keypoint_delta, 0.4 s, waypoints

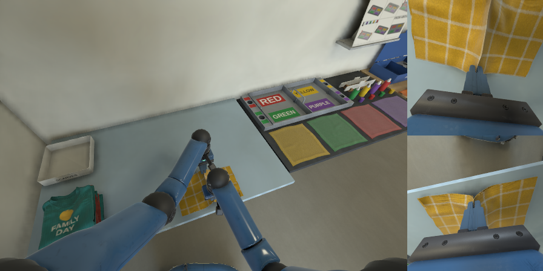R 40 803 323, -4 99 12, -95 0 -32, 3. L -3 804 456, 3 100 -9, -95 0 -31, 3. Base. Head 0 50. Camera 879, 0 77 64, 100 0 0

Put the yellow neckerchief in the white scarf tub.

R500383501496501498504501500 L500383500504500501496500498 B500500500 E500500
